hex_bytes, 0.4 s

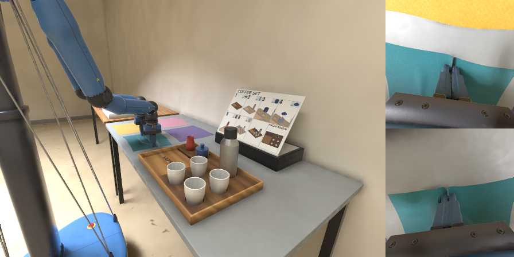R -230 419 1017, 0 100 0, -86 0 -50, 2. L -342 419 1209, 0 100 0, 86 -1 50, 6. Base. Camera 1233, 1 30 96, 100 -2 0

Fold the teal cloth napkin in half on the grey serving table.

800800800800800800FFF800800800800800800FFF800800800
